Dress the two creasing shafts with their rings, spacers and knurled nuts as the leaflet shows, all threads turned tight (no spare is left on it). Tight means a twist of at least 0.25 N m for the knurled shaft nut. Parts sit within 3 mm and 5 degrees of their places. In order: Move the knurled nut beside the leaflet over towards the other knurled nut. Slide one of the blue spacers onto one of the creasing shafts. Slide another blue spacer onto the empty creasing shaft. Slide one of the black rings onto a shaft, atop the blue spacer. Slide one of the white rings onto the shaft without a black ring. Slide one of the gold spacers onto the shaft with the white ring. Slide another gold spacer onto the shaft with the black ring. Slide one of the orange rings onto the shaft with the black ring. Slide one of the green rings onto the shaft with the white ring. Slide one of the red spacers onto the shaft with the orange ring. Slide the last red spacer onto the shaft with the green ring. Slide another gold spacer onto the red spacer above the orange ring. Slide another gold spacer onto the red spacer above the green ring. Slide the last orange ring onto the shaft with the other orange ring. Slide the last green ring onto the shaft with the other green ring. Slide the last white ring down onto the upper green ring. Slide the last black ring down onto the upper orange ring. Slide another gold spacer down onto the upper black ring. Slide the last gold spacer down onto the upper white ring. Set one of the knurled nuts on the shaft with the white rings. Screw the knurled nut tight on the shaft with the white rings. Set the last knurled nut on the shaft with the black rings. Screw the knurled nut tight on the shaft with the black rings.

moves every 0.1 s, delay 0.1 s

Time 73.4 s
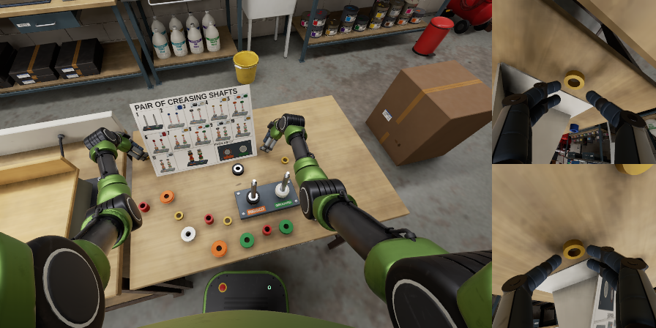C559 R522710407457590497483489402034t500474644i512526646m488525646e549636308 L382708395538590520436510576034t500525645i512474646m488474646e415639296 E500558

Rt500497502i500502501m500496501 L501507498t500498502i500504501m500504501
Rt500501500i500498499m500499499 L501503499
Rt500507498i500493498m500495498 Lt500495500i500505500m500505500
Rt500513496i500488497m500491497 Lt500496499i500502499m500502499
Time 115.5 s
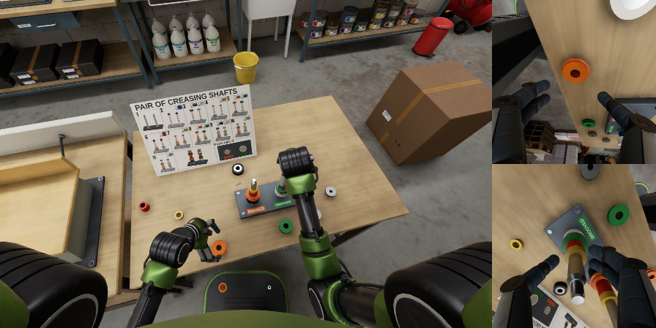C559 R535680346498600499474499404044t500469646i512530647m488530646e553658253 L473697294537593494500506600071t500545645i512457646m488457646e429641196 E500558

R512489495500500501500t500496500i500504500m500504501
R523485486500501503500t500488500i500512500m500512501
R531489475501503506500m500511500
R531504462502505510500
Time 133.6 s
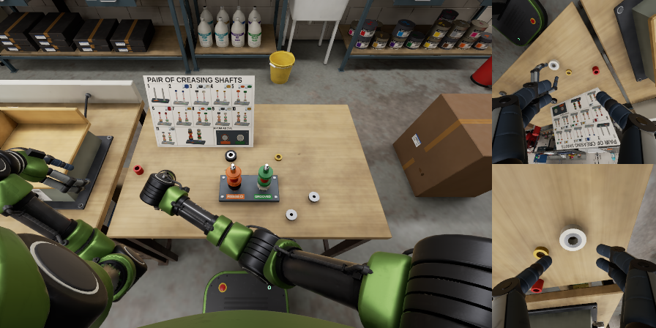C559 R421697337470595501491498400066t500458645i512541646m488541646e511643274 L377639328525593527426501567067t500543646i512458647m488459646e420653267 E500558

R499515500t500504500i500496500m500496500
R498525500t500506500
R499532500t500503500m500497500
R499530500t500507500i500495500m500495500
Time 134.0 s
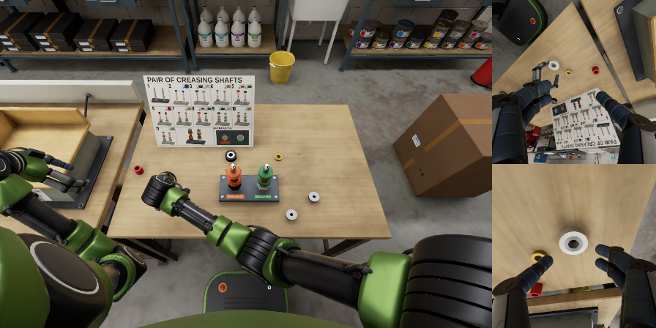C559 R421701337470595501491498400061t500461645i512539646m488539646e510642275 L377639328525593527426501567067t500543646i512458647m488459646e420653267 E500558

R500522499t500504500
R501512499t500505500i500490500m500490500
Rt500505500i500496500m500495500
R502501499i500496500m500495500
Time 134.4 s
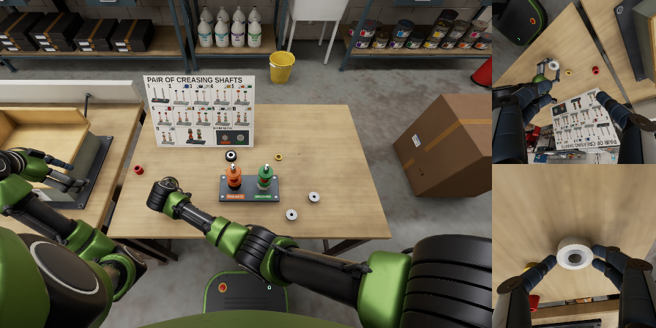C559 R420710337470595501491498400050t500466645i512533646m488533646e509641275 L377639328525593527426501567067t500543646i512458647m488459646e420653267 E500558

Rm500498500
Rt500511497i500491498m500491498
R501500499t500519495i500485497m500485497
Rt500521493i500483496m500483496
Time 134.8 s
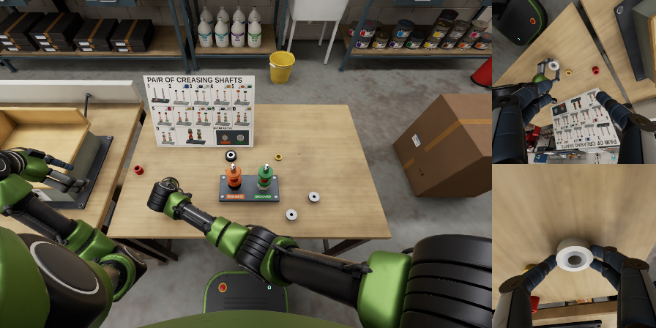C559 R421711337470595501491498400044t500469645i512530646m488530646e509641275 L377639328525593527426501567067t500543646i512458647m488459646e420653267 E500558

R501498499t500521494i500482496m500483496
R501492499
R503483499
R511469500
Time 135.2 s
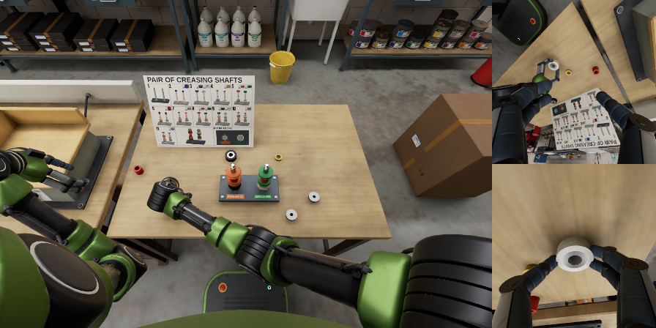C559 R421710337470595501491498400043t500470645i512530646m488529646e509642275 L377639328525593527426501567067t500543646i512458647m488459646e420653267 E500558

R523459500
R537454500
R548455500
R554457500
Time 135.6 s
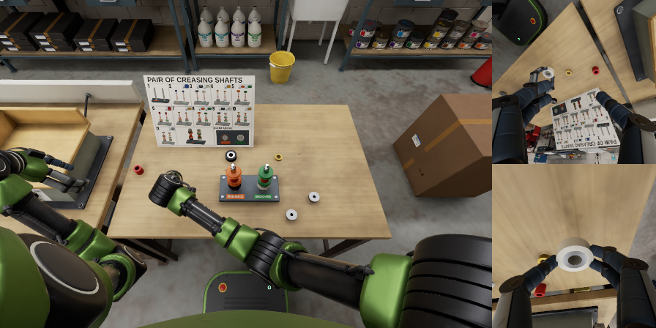C559 R429697337470595501491498400043t500470645i512530646m488529646e515646273 L377639328525593527426501567067t500543646i512458647m488459646e420653267 E500558

R556458500
R556458500
R556458500
R556458500
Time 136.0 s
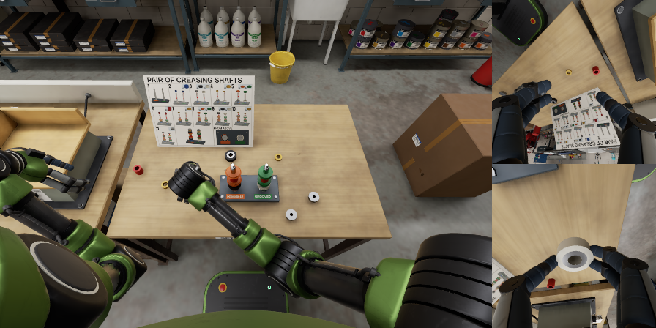C559 R447682338470595501491498400043t500470645i512530646m488529646e527652269 L377639328525593527426501567067t500543646i512458647m488459646e420653267 E500558

R556458500
R557459501
R557460502
R559463504
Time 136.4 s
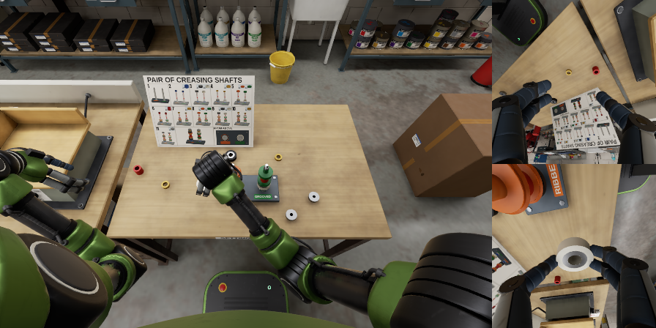C559 R466668338469595501491498400043t500470645i512530646m488529646e535654266 L377639328525593527426501567067t500543646i512458647m488459646e420653267 E500558

R560465506
R562471510
R564477514
R565485518
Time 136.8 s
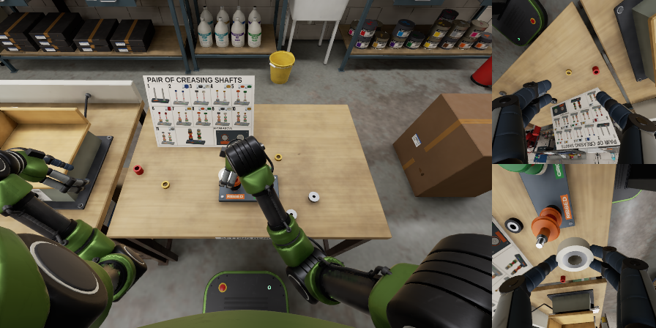C559 R486657340470595501491498400043t500470645i512530646m488529646e541655266 L377639328525593527426501567067t500543646i512458647m488459646e420653267 E500558

R565492521
R562498523
R557503524
R545505520
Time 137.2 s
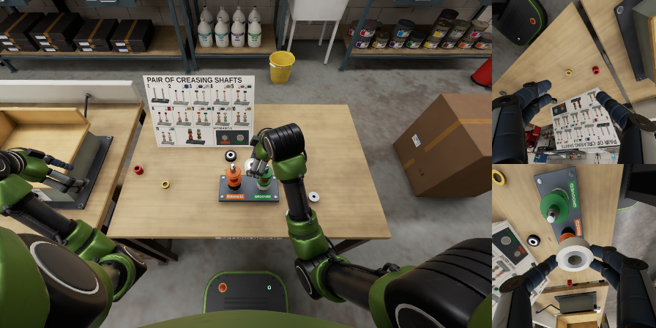C559 R507655348470595501491498400043t500470645i512530646m488529646e546656267 L377639328525593527426501567067t500543646i512458647m488459646e420653267 E500558

R532505514
R518502507
hold
hold
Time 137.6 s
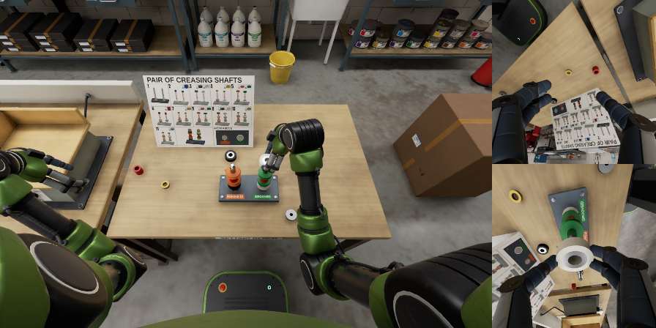C559 R518657353470595501491498400043t500470645i512530646m488529646e549656268 L377639328525593527426501567067t500543646i512458647m488459646e419653267 E500558

hold
L507502503
Rt500519495 L514506508500501500500
L528514516500502501500
L539520523499503501500
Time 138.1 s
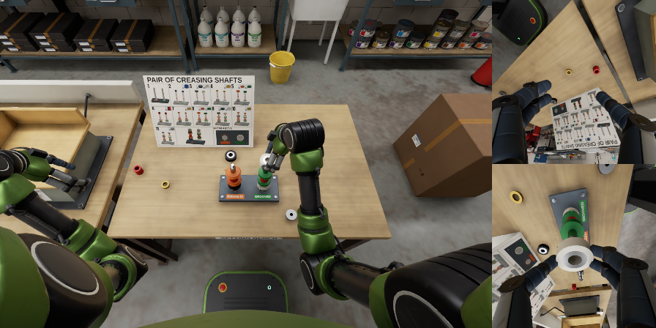C559 R518656353470595501491498400043t500470645i512530646m488529646e550656268 L379640329525593527426501567067t500543646i512458647m488459646e421653267 E500558

L548525528499503501500
L552528531499503500500
L553529532500503500500
L553529533500503501500
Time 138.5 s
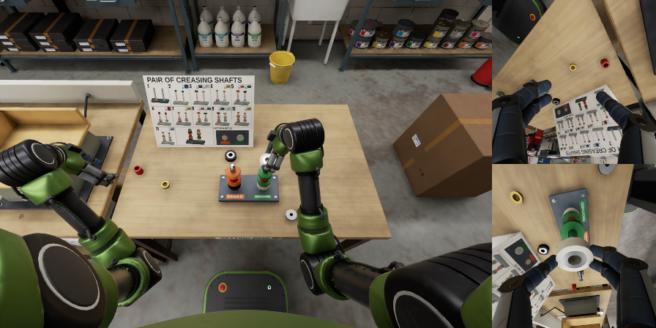C559 R518657353470595501491498400043t500470645i512530646m488529646e549656268 L393648338525594524428501569067t500543646i512458647m488459646e430656264 E500558

L553528533500503501500
L553529533500504501500
L553529532500504500500
L553529532500504500500
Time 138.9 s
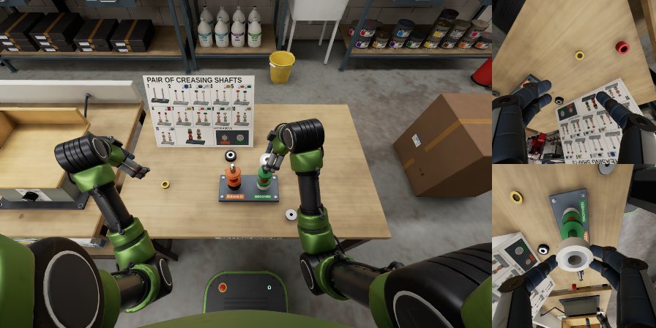C559 R518657353470595501491498400043t500470645i512530646m488529646e549656268 L411658350525594523431501572067t500543646i512458647m488459646e438657261 E500558

L553528533500503500500
L553528533500503501500
L553529533500503501500
L553529533500503500500
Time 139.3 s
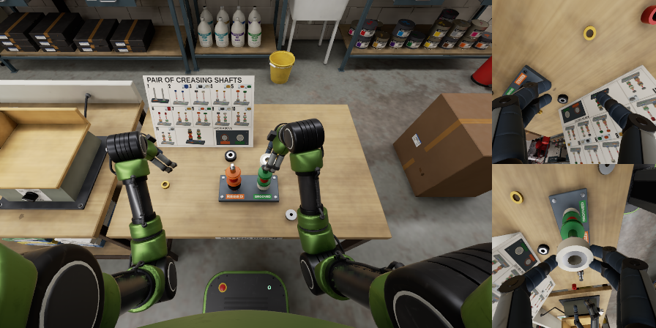C559 R518657353470595501491498400043t500470645i512530646m488529646e549656268 L429668361525595521434501575067t500543646i512458647m488459646e441657262 E500558

L553529533500503500500
L553528533500504500500
L553528532500504501500
L553528532500504500500
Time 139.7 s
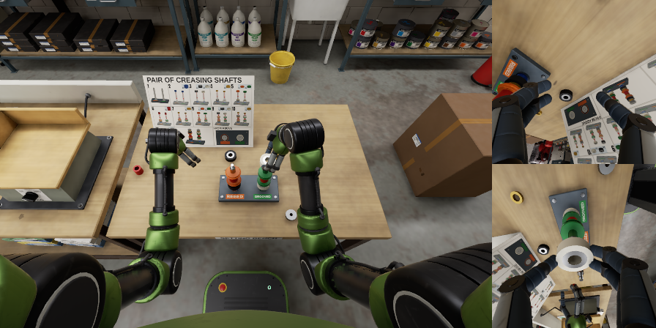C559 R518657353470595501491498400043t500470645i512530646m488529646e549656268 L447678373525595519437501578067t500543646i512458647m488459646e444656268 E500558

L552529532499503500500
L552528533500503500500
L551527532500503501500
L548525530500503501500
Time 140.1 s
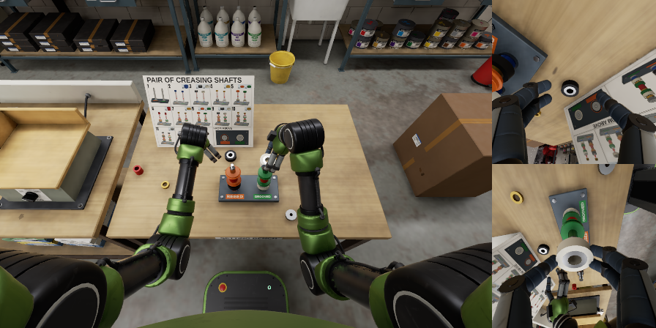C559 R518657353470595501491498400043t500470645i512530646m488529646e549656268 L465689384525595517440502580067t500543646i512458647m488459646e448653277 E500558

R500499499 L538520524
L526514516500502500500
L514507508
hold
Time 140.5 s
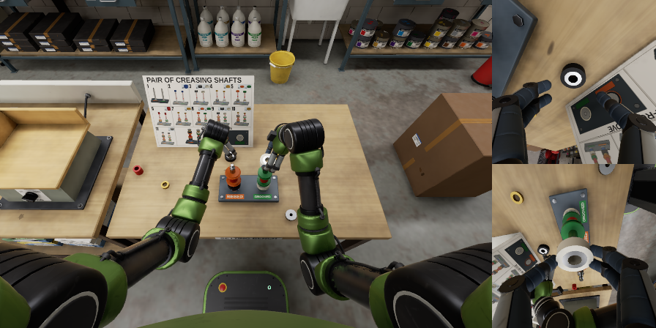C559 R518657353470595501491498400043t500470645i512530646m488529646e549656268 L479697393525596515443502582067t500543646i512458647m488459646e453649286 E500558

hold
hold
hold
hold
hold
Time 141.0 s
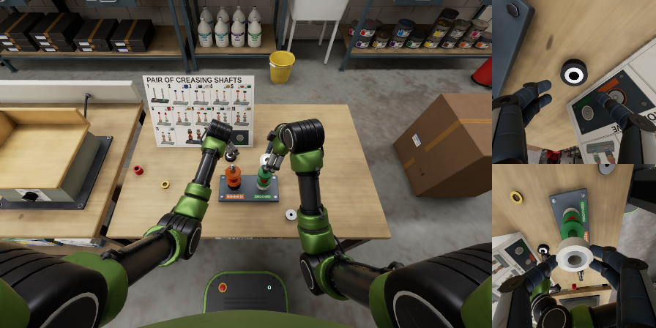C559 R518657353470595501491498400043t500470645i512530646m488529646e549656268 L480697394525596515443502582067t500543646i512458647m488459646e454649287 E500558

L498499499
hold
L498499499
hold
hold
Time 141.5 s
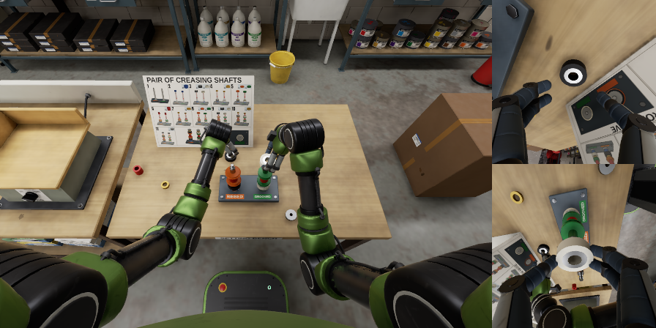C559 R518657353470595501491498400043t500470645i512530646m488529646e549656268 L480697394525596515443502582067t500543646i512458647m488459646e454649287 E500558

hold
L501507499
L501515499t500496500i500504500m500504500
L501526498500499499500t500495500
L501532498t500497500i500503500m500503500
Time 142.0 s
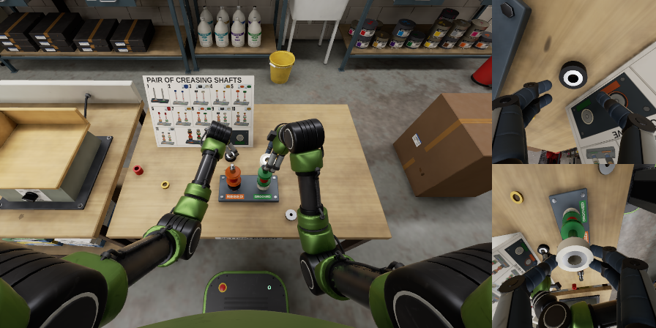C559 R518657353470595501491498400043t500470645i512530646m488529646e549656268 L480700394525596515443502582063t500541646i512460647m488461646e454649287 E500558

L501530498t500494499i500505500m500505500
L500522499t500488498i500510499m500510499
L500512499t500495500i500507500m500507500
L500505499t500496501i500505500m500505500
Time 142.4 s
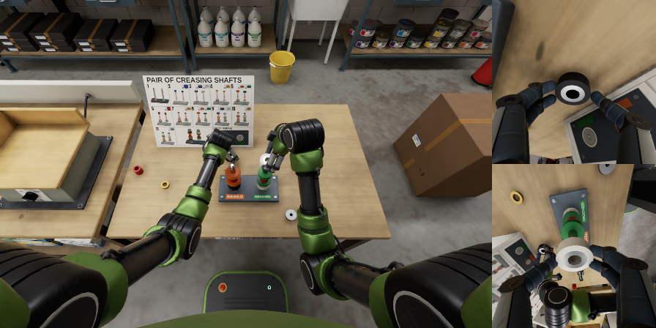C559 R518657353470595501491498400043t500470645i512530646m488529646e549656268 L480710394526595515443502582047t500532644i512467646m488468646e454649287 E500558

Lt500497500
L500501499t500487497i500508498m500508498
Lt500479494i500514497m500514497
Lt500479493i500516496m500516496
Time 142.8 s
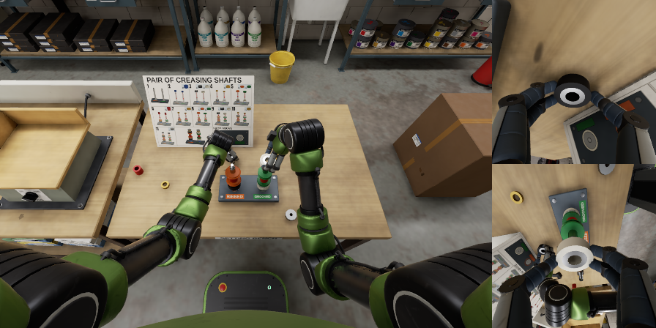C559 R518657353470595501491498400043t500470645i512530646m488529646e549656268 L480711394526595515443502582045t500531645i512469646m488469646e454649288 E500558

Lt500479493i500517496m500517496
L500498499t500479494i500518496
L500492499
L500482498
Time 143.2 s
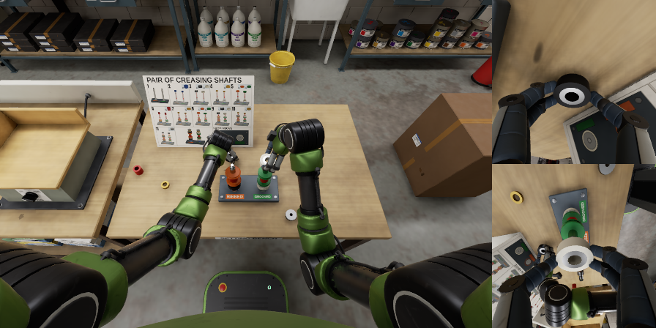C559 R518657353470595501491498400043t500470645i512530646m488529646e549656268 L480711394526595515443503582043t500529644i512469646m488469646e454648288 E500558

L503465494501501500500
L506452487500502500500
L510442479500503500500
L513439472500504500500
